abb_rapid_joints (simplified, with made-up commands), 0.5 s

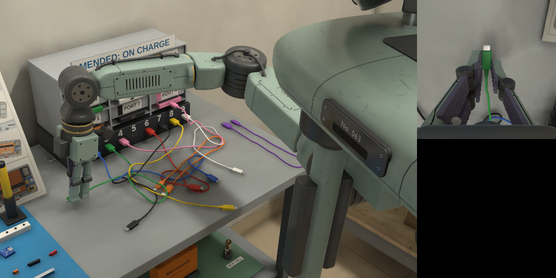R joints -3 98 -88 93 101 -84 -17, 561 447 42, -5 13 -99, 92 40 0, 12. Torso joints 617. Base. Camera -392 491 737, 80 -29 -52, -33 -94 2
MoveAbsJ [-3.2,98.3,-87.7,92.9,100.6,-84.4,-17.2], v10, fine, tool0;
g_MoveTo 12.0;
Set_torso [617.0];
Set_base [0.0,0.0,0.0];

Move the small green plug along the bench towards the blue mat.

MoveAbsJ [-4.1,95.5,-88.2,93.4,98.8,-81.6,-17.5], v60, fine, tool0;
g_MoveTo 0.1;
Set_base [-0.1,0.0,0.0];
